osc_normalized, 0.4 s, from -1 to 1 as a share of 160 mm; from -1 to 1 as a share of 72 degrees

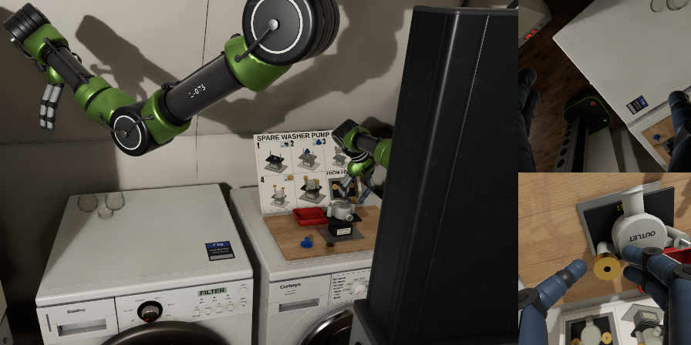R 632 -153 136, 1 7 -100, 0 100 7, 35, tips 0 -26 146, 12 25 146, -12 26 147. L 517 680 467, 10 2 -99, 81 -58 7, 126, tips 0 75 145, 12 -74 147, -12 -74 147. Base. Camera -576 375 772, 91 -15 -40, -15 -99 3

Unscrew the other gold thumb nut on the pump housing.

[-0.009, 0.020, -0.004, 0.001, 0.004, -0.689, 0.44, 0.000, 0.000, 0.000, 0.000, 0.005, 0.007, 0.000, 0.000, 0.000, 0.000, 0.000, 0.000, 0.000, 0.000, 0.000, -1.00, 0.000, 0.000, 0.000, 0.000, 0.000, 0.000, 0.000, 0.000, 0.000, 0.000, 0.000, 0.000]
